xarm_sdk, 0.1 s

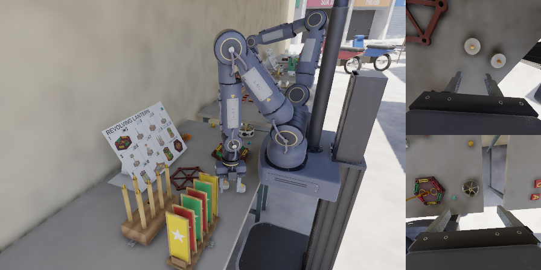R 341 -351 1147, 0 0 -100, 0 -100 0, 110. L 243 274 864, 2 -4 -100, -87 -49 0, 54. Base. Camera 8 988 1460, 40 -81 -43, -90 -43 -2
right.set_servo_cartesian([341.5, -350.8, 1147.0, 179.9, 0.1, -0.1])
right.set_gripper_position(850)
left.set_servo_cartesian([242.9, 273.5, 864.0, 179.8, -2.2, -60.6])
left.set_gripper_position(419)
base.move(0.0, 0.0, 0.0)

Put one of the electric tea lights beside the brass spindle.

right.set_servo_cartesian([341.3, -350.9, 1147.0, 180.0, 0.0, -0.1])
left.set_servo_cartesian([252.4, 262.9, 864.2, 179.6, 4.6, -61.1])
base.move(0.1, -0.1, 0.0)
